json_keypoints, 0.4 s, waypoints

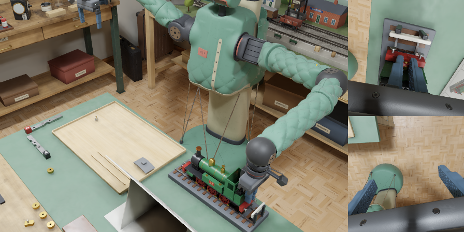R 559 -448 330, 0 0 -100, 0 -100 0, 110. L 875 632 104, 0 -2 -100, 99 -13 0, 11. Base. Camera 1679 924 1047, -64 -49 -60, -61 79 1
{"right": {"points": [558.8, -448.3, 450.4, 558.5, -383.3, 330.4, 558.5, -513.3, 330.3]}, "left": {"points": [875.1, 635.3, 223.6, 890.5, 630.3, 103.7, 859.4, 634.4, 103.6]}, "base": [0.0, 0.0, 0.000]}

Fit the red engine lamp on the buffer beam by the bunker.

{"right": {"points": [558.9, -448.5, 450.3, 558.5, -383.4, 330.4, 558.6, -513.4, 330.3]}, "left": {"points": [874.2, 635.8, 223.7, 895.6, 629.9, 103.8, 852.6, 635.6, 103.7]}}
